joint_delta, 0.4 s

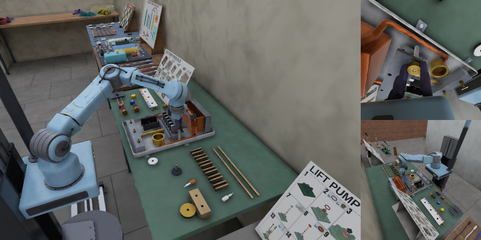R joints -43 69 -83 93 39 99 148, 608 21 103, 0 0 -100, -71 -71 0, 25. Torso joints 455. Base. Camera 284 -844 772, 30 77 -57, 92 -38 -3

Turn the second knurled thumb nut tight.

R500500500500500500500510 B500500500
